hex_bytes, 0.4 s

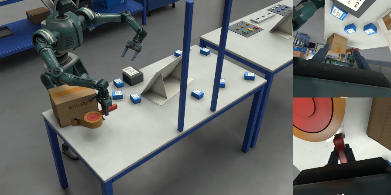R -266 1360 1641, 1 100 0, -62 0 78, 22. L -143 1242 2123, -48 61 -62, 79 0 -61, 80. Base. Camera 1468, 0 60 80, 100 1 0

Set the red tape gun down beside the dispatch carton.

7F97FB8497EF7FD7E2FFF800800800800800800464800800800
